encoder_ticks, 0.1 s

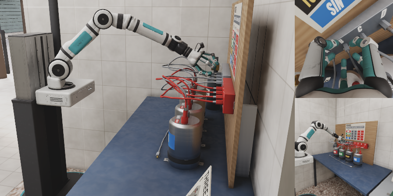R joints -19 37 77 -67 21 -106, 871 192 332, 86 -6 -51, -51 -3 -86, 54, tips 0 -35 147, 33 -11 146, 20 28 146, -21 28 147, -33 -11 146. Torso joints 605. Base. Camera 867 -1380 635, -21 93 -29, 97 23 0
1831,2465,2929,1284,2289,842,54,0,-35,147,33,-11,146,20,28,146,-21,28,147,-33,-11,146,605,0,0,2048

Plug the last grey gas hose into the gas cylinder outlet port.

1821,2405,2962,1342,2311,783,54,0,-36,147,33,-11,146,20,28,146,-21,28,147,-33,-10,146,605,0,0,2048
